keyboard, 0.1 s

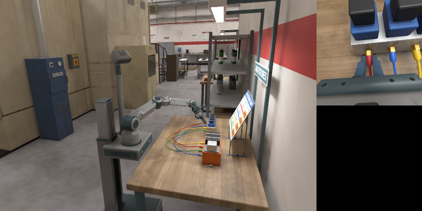R 432 741 1923, 56 81 -16, -29 1 -96, 14. Base. Camera 800, -1 28 96, 100 3 0

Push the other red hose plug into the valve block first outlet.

> d1 x14
